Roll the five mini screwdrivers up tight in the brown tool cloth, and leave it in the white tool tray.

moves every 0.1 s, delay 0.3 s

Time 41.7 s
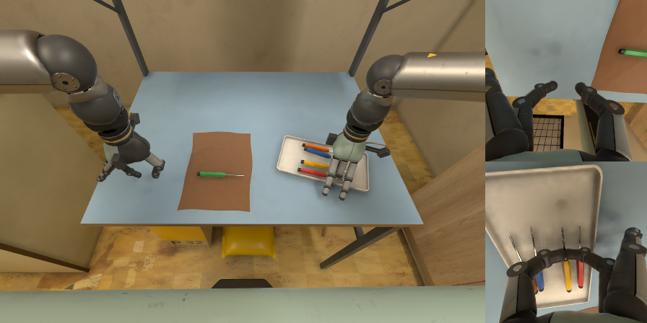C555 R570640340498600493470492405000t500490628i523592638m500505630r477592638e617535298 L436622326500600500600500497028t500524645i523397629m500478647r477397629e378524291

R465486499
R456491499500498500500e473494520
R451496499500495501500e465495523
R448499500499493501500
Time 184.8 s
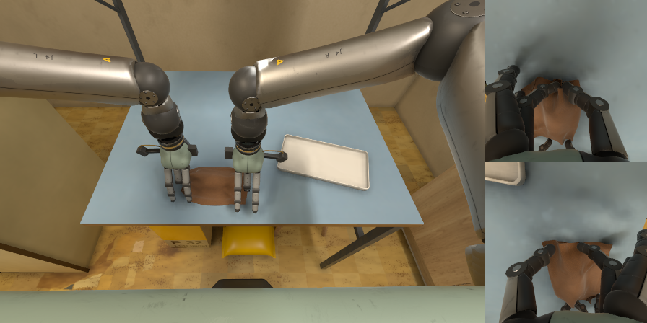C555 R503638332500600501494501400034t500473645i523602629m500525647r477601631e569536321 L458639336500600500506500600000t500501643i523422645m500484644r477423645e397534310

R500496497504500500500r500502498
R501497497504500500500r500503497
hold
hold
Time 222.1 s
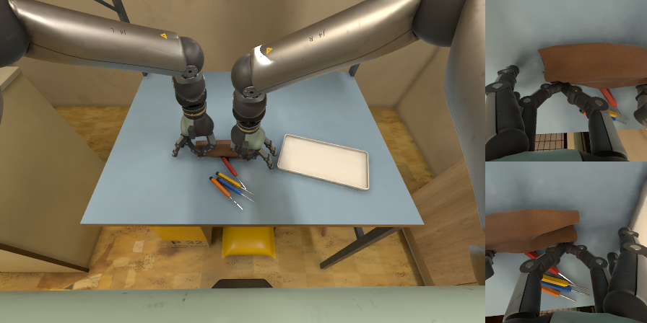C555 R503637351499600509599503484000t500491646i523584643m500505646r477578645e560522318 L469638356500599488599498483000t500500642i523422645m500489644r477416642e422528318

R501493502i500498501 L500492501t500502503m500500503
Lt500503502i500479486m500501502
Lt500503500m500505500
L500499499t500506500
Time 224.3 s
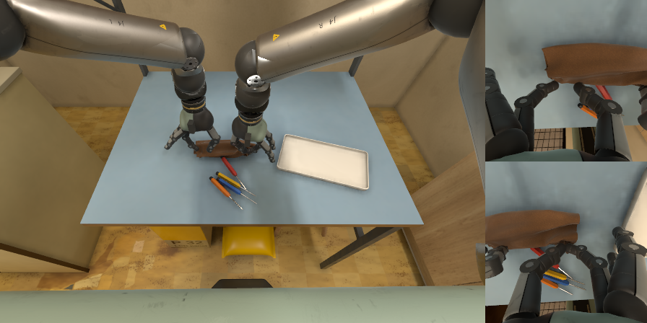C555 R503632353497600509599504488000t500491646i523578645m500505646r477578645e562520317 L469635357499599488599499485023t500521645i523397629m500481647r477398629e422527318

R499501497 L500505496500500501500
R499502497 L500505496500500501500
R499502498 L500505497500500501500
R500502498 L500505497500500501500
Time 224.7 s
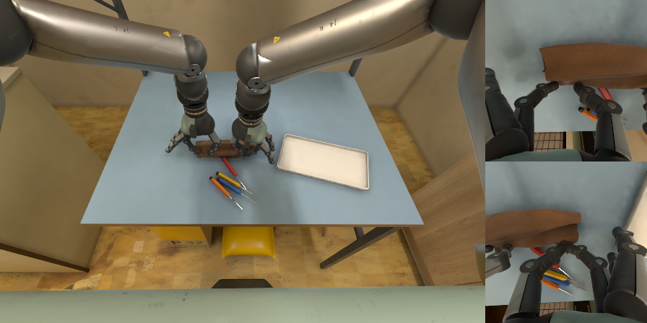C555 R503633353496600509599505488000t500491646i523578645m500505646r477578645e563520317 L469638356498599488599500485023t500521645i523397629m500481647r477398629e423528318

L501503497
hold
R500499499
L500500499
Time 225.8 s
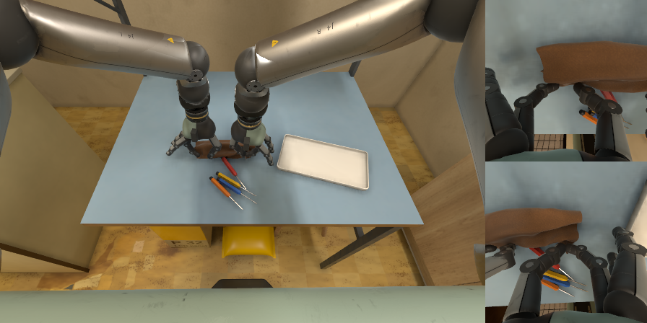C555 R502634352496600509599505488000t500491646i523578645m500505646r477578645e562521318 L469640355497599488599502485022t500521645i523397629m500481646r477398629e424530319

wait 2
L500502498500500499500
L499501499499498494500
L499501500499495492500
L499502500499491495500m500499501
L500502500500490499500
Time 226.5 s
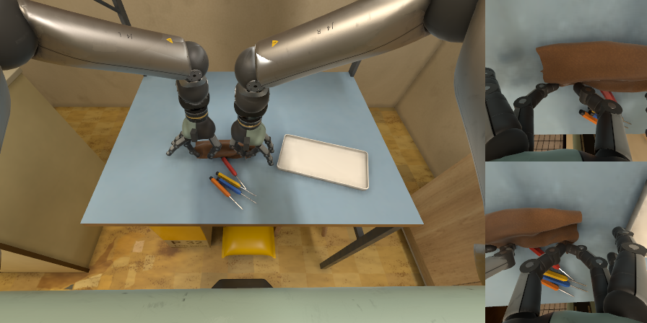C555 R502634352496600509599505488000t500491646i523578645m500505646r477578645e562521318 L469640355498599488599500485023t500521645i523397629m500480646r477398629e423530319

L502503499500494504500m500498502
L502503499500499506500
hold
L501502498500500501500
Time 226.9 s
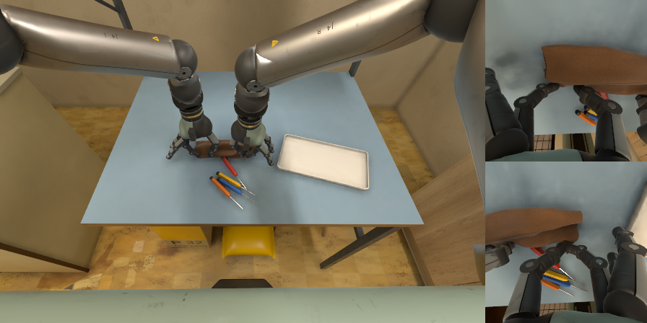C555 R503634352496600509599505488000t500491646i523578645m500505646r477578645e562521318 L469640356504599488600495497022t500521645i523397629m500482646r477398629e418531318

Lm500498502
hold
hold
Lm500497501
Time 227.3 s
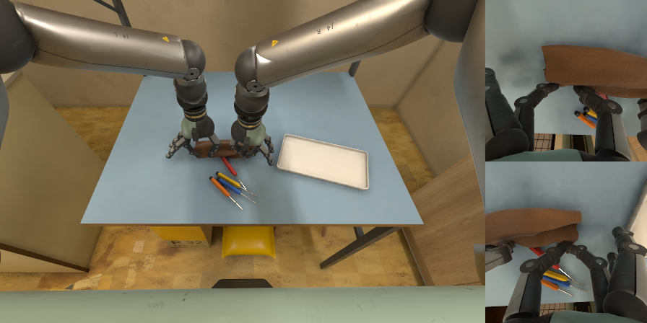C555 R502634352496600509599505488000t500491646i523578645m500505646r477578645e562521318 L468640356499599488600500497022t500521645i523397629m500481647r477398629e422531319

Lt500497500m500503500
Lt500495500m500506500
Lt500495500
Lt500495500m500501500
Lt500495500m500499500
L501502499t500495500
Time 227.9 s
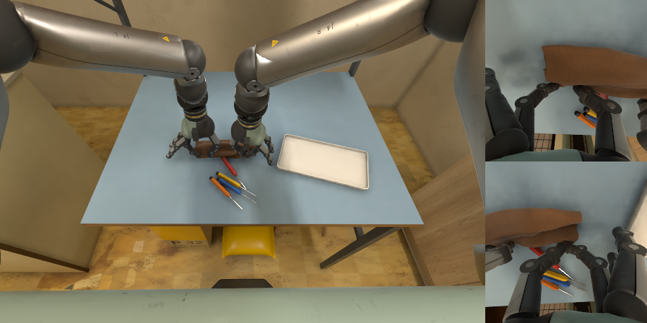C555 R502634352496600509599505488000t500491646i523578645m500505646r477578645e562521318 L469640356499599488600500497020t500520645i523397629m500482647r477398629e422531319

Lt500495500
Lt500494500
Lt500494500
L500503499t500494500
Lt500494499
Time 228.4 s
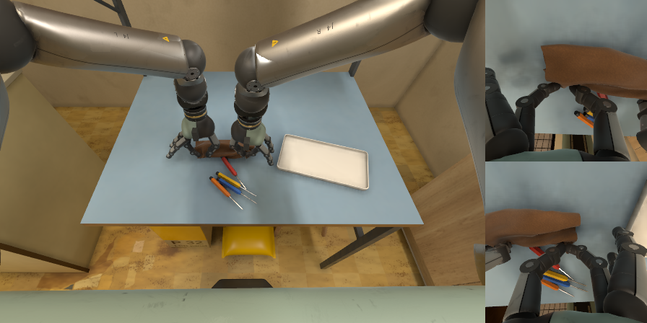C555 R502634352496600509599505488000t500491646i523578645m500505646r477578645e562521318 L469640356499599488600500497013t500514645i523397629m500483646r477398629e422531319

Lt500494499
Lt500494499
Lt500495500
Lt500497499m500505499
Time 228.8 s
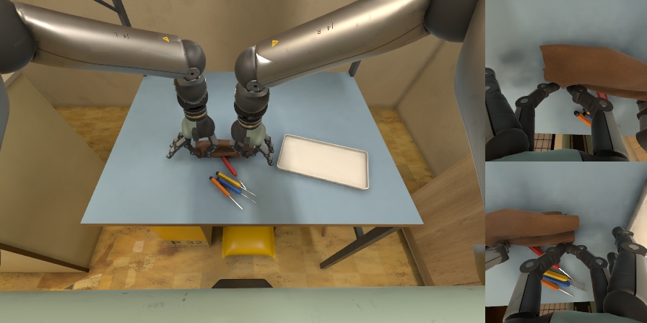C555 R502634352496600509599505488000t500491646i523578645m500505646r477578645e562521318 L469640356500599488600500497008t500509645i523397629m500483646r477398629e422531319

L499502498t500488493i500504504m500521491r500503503
Lt500479487i500506505m500534482r500505504
Lt500476484i500506505m500536478r500506505
L500502499i500506505r500506505
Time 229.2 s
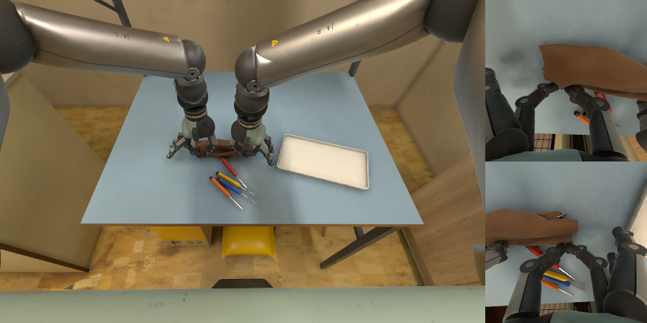C555 R502634352496600509599505488000t500491646i523578645m500505646r477578645e562521318 L469640356500599488600500497004t500505645i523397629m500483646r477398629e422531319

Li500506505m500535479r500506505
Li500507505r500507505
Lr500507504
Li500504503r500507504
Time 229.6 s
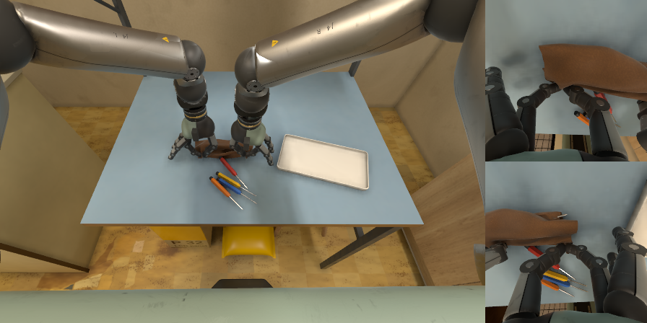C555 R502634352496600509599505488000t500491646i523578645m500505646r477578645e562521318 L469640356500599488600500497000t500503644i523403634m500487645r477403634e422531319

R500499500 L499500499i500505503r500507504
R500497502501499500500 L499497500r500507504
R501495504 L499494501500500499500i500502501r500507504
R501494504500499500500 L500490502i500502501r500507503
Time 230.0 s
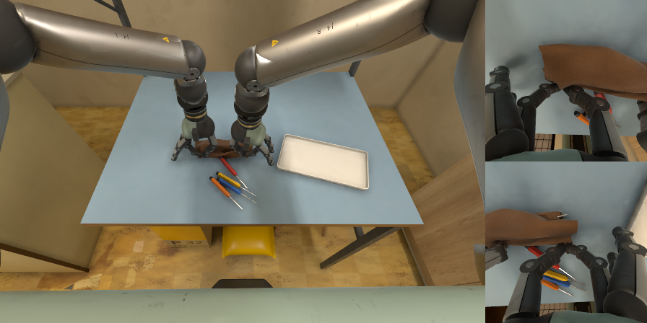C555 R502634352496600509599505488000t500491646i523578645m500505646r477578645e562521318 L469640356500599488600500497000t500503644i523410639m500487645r477411639e422531319

R501494504500499499500 L500488503500500499500i500503501r500505503
R500495504500499499500 L501488504500501499500
R500495504 L500488505500501499500i500503502
R501495504500499500500 L500487505500501499500i500504502
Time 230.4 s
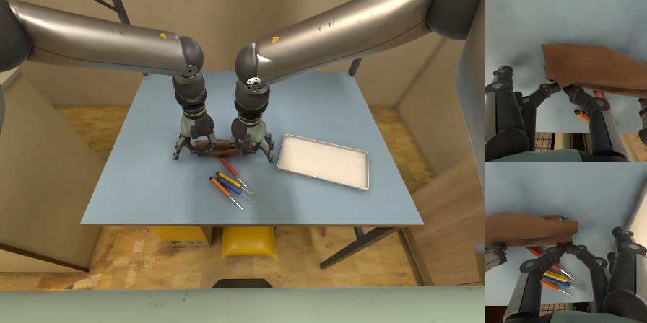C555 R503633354496599509599505490000t500491646i523578645m500505646r477578645e562520317 L469638356501599488600499497000t500503644i523414641m500487645r477419644e421530318

R501496503 L500489504
R501497501500499500500 Li500501500
Li500501500r500500499
L500499499i500502500
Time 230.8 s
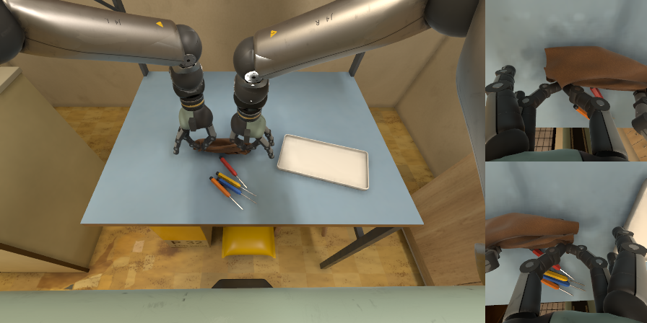C555 R503631356497600509600504491000t500491646i523578645m500505646r477578645e561519317 L469633359502599487600497496000t500503644i523418643m500487645r477422645e421527318

hold
Li500502501
hold
R500494502501499500500 L501493501502500499500
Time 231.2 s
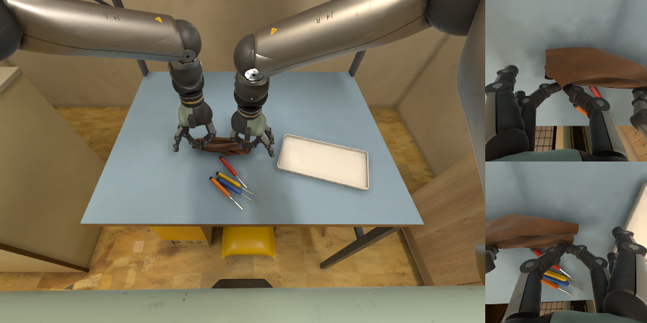C555 R503630356497600509600504492000t500491646i523578645m500505646r477578645e561519317 L469632359502599487600497495000t500503644i523421644m500487645r477423645e421527318

R501485506502499499500 L501484504504500499500r500500501
R501479508502499499500 L501478505505500499500
R501479507502498500500 L501478505505500500500
R502479507502498500500 L501477505505500500500r500501500
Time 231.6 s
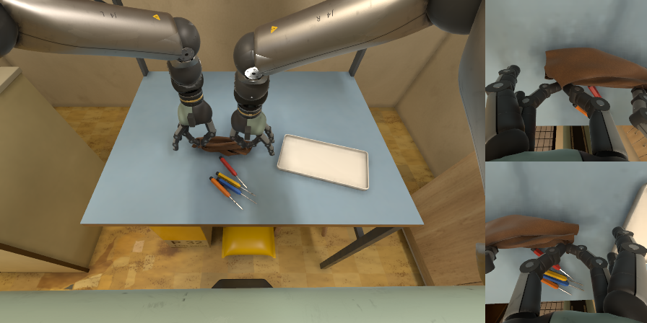C555 R503629357497599510600504493000t500491646i523578645m500505646r477578645e561519316 L469630360503599489600496495000t500503644i523423645m500487645r477422645e421526317

R502478506502499500500 L501477504505500500500
R501476504502500500500 L500476502505500500500
R500476501503500500500 L500476501505500500500
R500475501503500499500 L500475501505500499500
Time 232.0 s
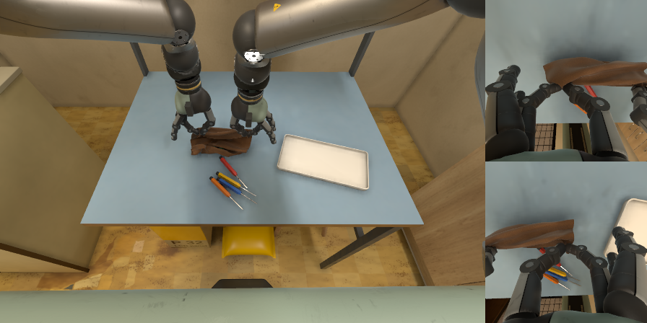C555 R503620361497599513600503495000t500491646i523578645m500505646r477578645e561514314 L469620363504600497600496495000t500503644i523423645m500487645r477423645e418521315

R500476501503500499500 L501475500506500499500
R500483500 L500482500504500500500
hold
hold
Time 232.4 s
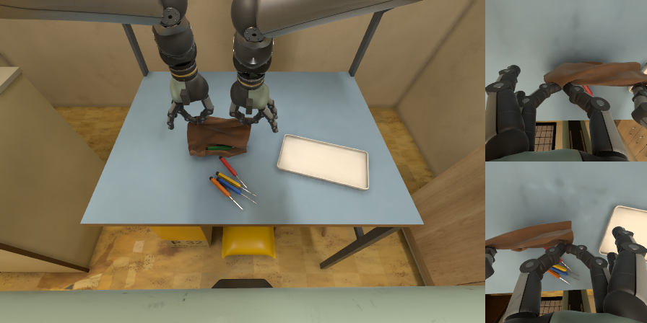C555 R503609363498599517600503495000t500491646i523578645m500505646r477578645e562508311 L469610364505600505600496495000t500503644i523423645m500487645r477423645e415515311

R501500500
hold
hold
hold
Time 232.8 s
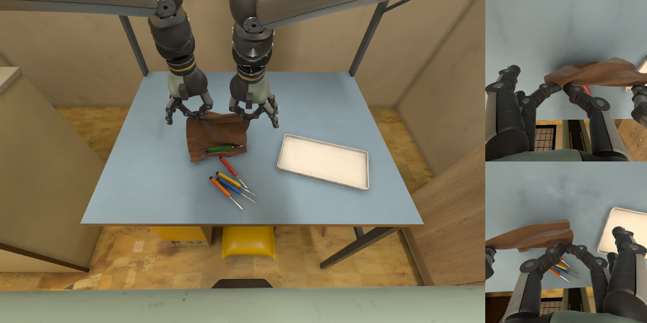C555 R503606363498598518600503495000t500491646i523578645m500505646r477578645e562505310 L469607365504600507600496495000t500503644i523423645m500487645r477423645e414512310

hold
hold
hold
hold
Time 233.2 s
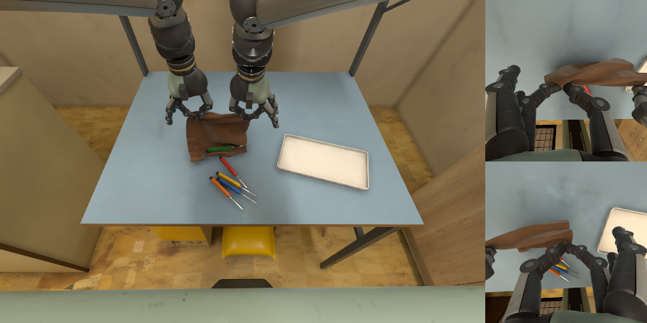C555 R504606363498598518600503495000t500491646i523578645m500505646r477578645e563505310 L469607365504600507600496495000t500503644i523423645m500487645r477423645e414512310

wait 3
R500492500501500501500 L501491500502500500500
R500484502 L501484502503500500500
R501480502502500500500 L501481502503500500500
R501481503 L500482502503500500500
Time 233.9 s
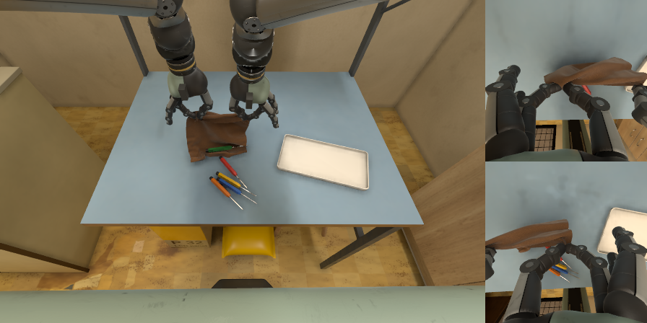C555 R504606363498598518600503495000t500491646i523578645m500505646r477578645e563505310 L469607365504600507600496495000t500503644i523423645m500487645r477423645e414512310

R501482503501499500500 L500481502503500500500
R501482503501499500500e498491494 L501482502503500500500
R501482502 L501482502503500500500
R501482501501500500500 L501482501503500500500
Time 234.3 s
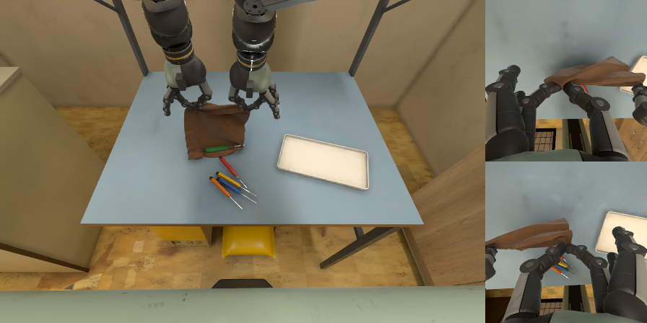C555 R503599364498598520600503495000t500491646i523578645m500505646r477578645e563502308 L469600366504599511600496494000t500503644i523423645m500487645r477423645e413509308

R500482501 L500483501502500500500
R501483501501500500500 L500483501502500501500
R501483501 L501483501502500500500
R501483501 L501484500502500500500e503491495
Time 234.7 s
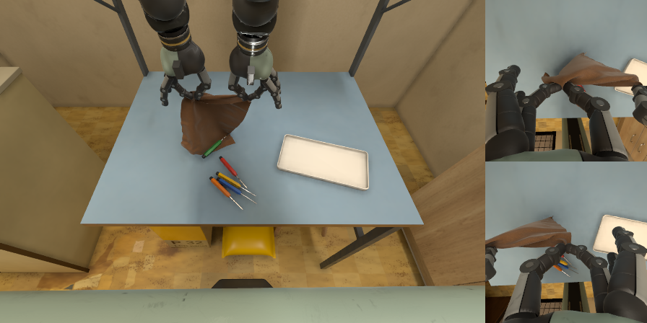C555 R504591366497598521600504496000t500491646i523578645m500505646r477578645e563498305 L469592368505599516600496494000t500503644i523423645m500487645r477423645e413505305

R500490500 L500489500
R500496499501500500500 L501496499501500500500
hold
hold
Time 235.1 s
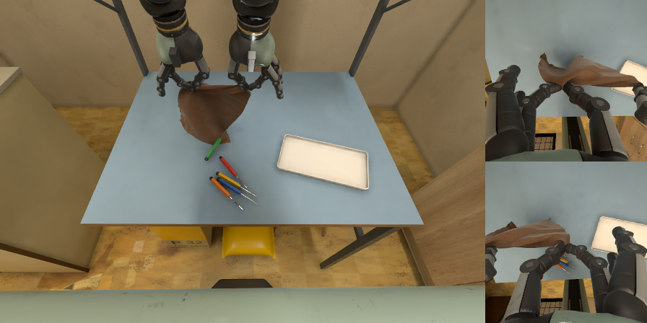C555 R504584367497597522600504496000t500491646i523578645m500505646r477578645e563495303 L469585368504598519600497494000t500503644i523423645m500487645r477423645e413502303

hold
hold
hold
hold
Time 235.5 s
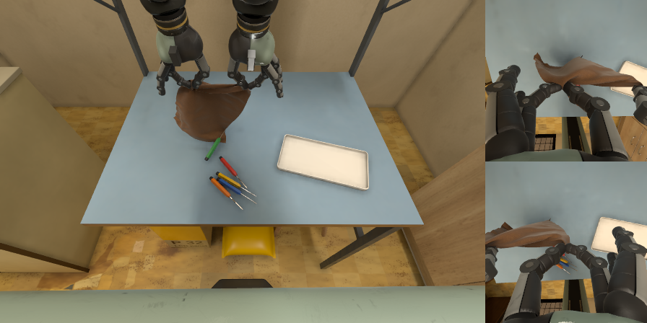C555 R504584367497597523600504496000t500491646i523578645m500505646r477578645e563495303 L469585369505598519600497494000t500503644i523423645m500487645r477423645e414501303

hold
hold
hold
hold
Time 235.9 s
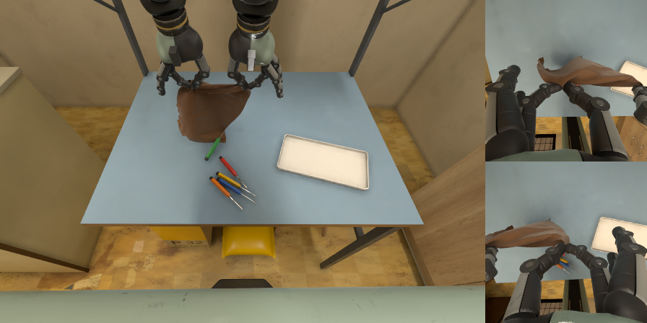C555 R504584367497597523600504496000t500491646i523578645m500505646r477578645e563495303 L469585369505598519600497494000t500503644i523423645m500487645r477423645e413501303

hold
hold
hold
R497502500 L496501500
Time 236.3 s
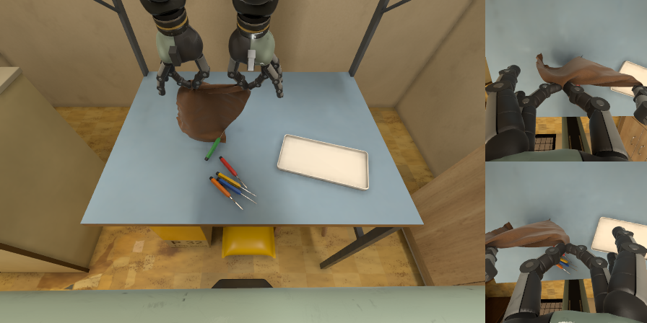C555 R504584367497597523600504496000t500491646i523578645m500505646r477578645e563495303 L469585369505598519600497494000t500503644i523423645m500487645r477423645e413501303

R493505501 L492504501
R491506502 L491506501
R491506502 L491506501
R492506501500501500500 L491505501
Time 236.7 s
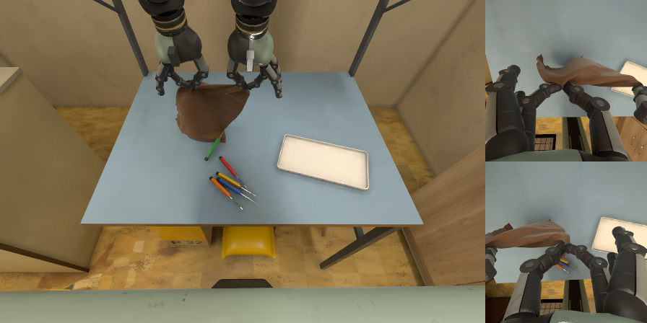C555 R503585367497597523600504496000t500491646i523578645m500505646r477578645e562495303 L468585369504598519600497494000t500503644i523423645m500487645r477423645e413501303

R492506501 L491505501
R491504501 L491505501
R491504501 L491504502
R489503501 L489502502
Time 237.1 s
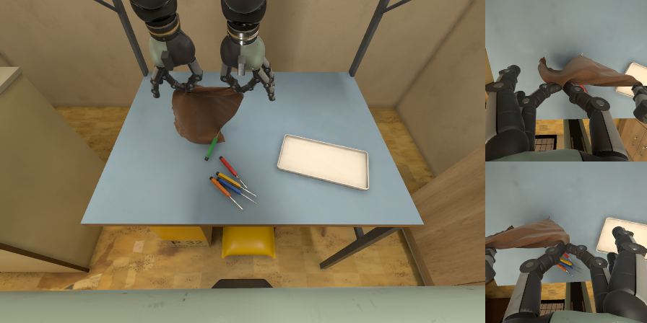C555 R499587368498597523600503496000t500491646i523578645m500505646r477578645e558497305 L465588370505598519600496494000t500503644i523423645m500487645r477423645e411503303

R488501502 L488500502
R487499502 L487499501
R487498502 L486499501
R486499501 L486499502
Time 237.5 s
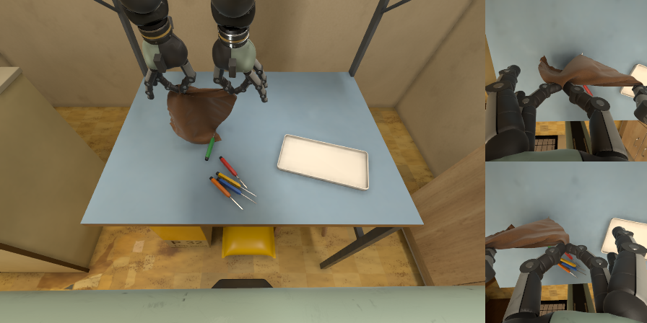C555 R494589369498597522600503495000t500491646i523578645m500505646r477578645e554499306 L459590371504598519600497494000t500503644i523423645m500487645r477423645e408504302

R487499501 L487498502
R487499502 L487498502
R487498502 L487498502
R487499502 L487499501
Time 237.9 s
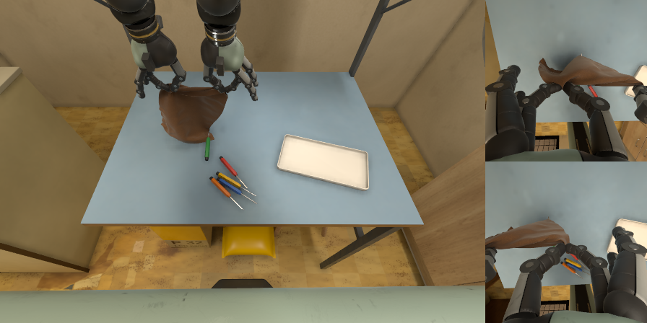C555 R488589371498597522600503495000t500491646i523578645m500505646r477578645e548501306 L453590373505598519600496494000t500503644i523423645m500487645r477423645e405505301

R488499501 L487499501
R494499500
L499498499
R502499499
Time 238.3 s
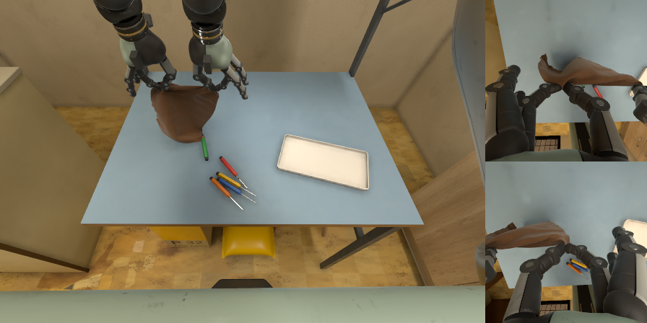C555 R482589372498597522600503495000t500491646i523578645m500505646r477578645e541502306 L447590374505598519600496494000t500503644i523423645m500487645r477423645e402506300

hold
L501499499
hold
hold
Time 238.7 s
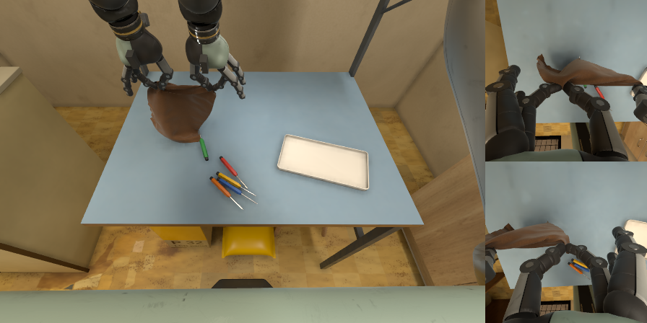C555 R480589372498597523600503495000t500491646i523578645m500505646r477578645e539503306 L446590374505598519600497494000t500503644i523423645m500487645r477423645e401506299

hold
hold
hold
hold
